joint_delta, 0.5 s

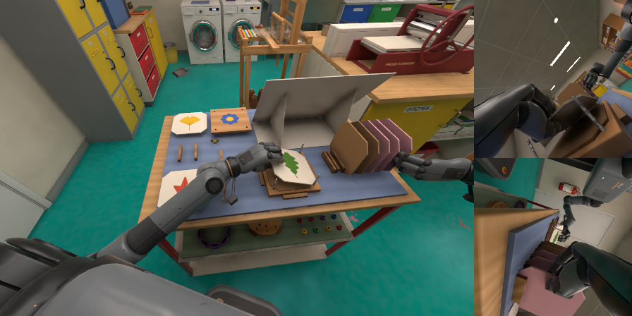R joints 36 48 -11 36 -55 96 5, 643 -357 86, 74 58 -33, -59 80 8, 2, tips 17 37 124, 24 56 126, 6 55 126, -13 56 122. L joints -2 29 -25 127 66 -20 -42, 525 14 79, 57 -61 -55, -30 47 -83, 5, tips 16 -37 123, 25 -59 124, 6 -57 124, -13 -56 121. Torso joints 566. Base. Head 17 48. Camera 125 24 519, 64 20 -74, 30 -95 0

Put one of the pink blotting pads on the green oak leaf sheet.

R332549589771498316615498t505537481i498476488m500486493r501493497 L444508520516501517525516t501509500i501493500m500492501r499490500
